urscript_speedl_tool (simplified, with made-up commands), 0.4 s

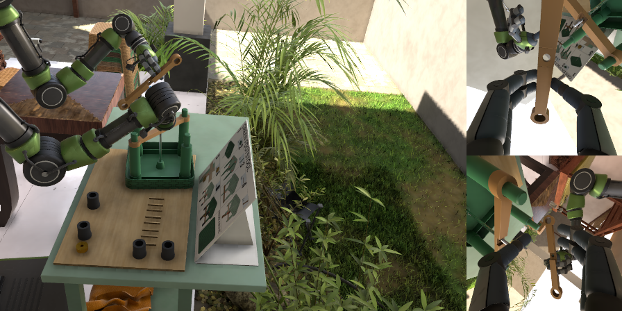R -215 687 1204, -58 40 71, -64 -76 -10, 41, tips 0 -30 145, 12 29 146, -12 29 146. L -191 621 1372, 47 20 -86, 51 73 45, 15, tips 0 16 144, 12 -16 146, -12 -16 146. Base. Camera 950, 6 56 83, 99 -10 0

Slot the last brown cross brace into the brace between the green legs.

right: speedl(in_tool([0.261, -0.039, -0.060, 0.57, 0.38, -0.12]), a=5)
right: rq_move(171)
right: set_thumb([0.000, 0.000, 0.000])
right: set_index([0.000, 0.000, 0.000])
right: set_middle([0.000, 0.000, 0.000])
left: speedl(in_tool([-0.005, 0.055, 0.105, -0.60, 0.93, 0.46]), a=5)
left: rq_move(255)
left: set_thumb([0.000, 0.000, 0.000])
left: set_index([0.000, 0.000, 0.000])
left: set_middle([0.000, 0.000, 0.000])
set_base([0.000, 0.000, 0.000])
